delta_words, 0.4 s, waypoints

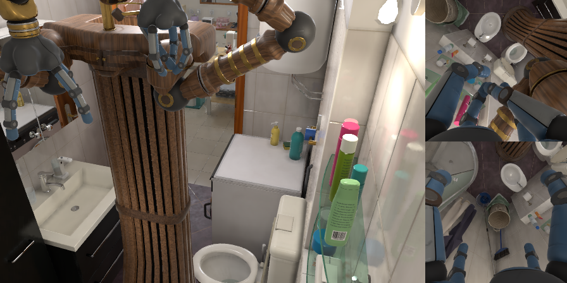R -398 361 742, 0 100 0, 96 0 -30, 195, tips 0 -110 179, 109 0 179, 0 109 179, -109 0 179. L -127 303 892, 0 100 0, -96 0 30, 0, tips 0 -19 167, 25 -3 179, -1 -28 180, -26 -2 179. Camera 713, 0 52 86, 100 0 0

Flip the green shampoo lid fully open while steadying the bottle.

R right 0 tipaway 0 L right 0 tipaway 0 open 13t500519512i509504454m501495453r492502454
